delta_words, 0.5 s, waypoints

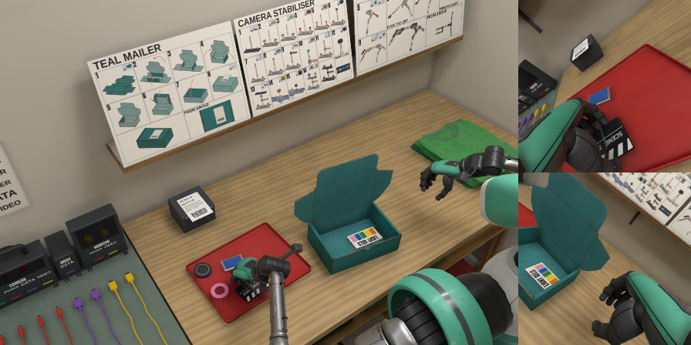R 503 1002 1035, -12 99 1, -63 -9 77, 33, tips 15 23 125, 21 71 126, 4 71 125, -13 72 122, -27 74 109. L -41 1161 822, -1 100 1, 67 1 -74, 56, tips 15 -8 124, 21 -79 125, 4 -79 125, -12 -78 122, -27 -90 109. Base. Camera 2019, -1 66 75, 100 2 0

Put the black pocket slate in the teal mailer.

R right 0 open 1t500500500i500501500m500500500r500500500l500500500 L right 1 down 1 near 1 tipaway 0 close 17t501485499i500506499m500503500r500500500l500499500 B500500500
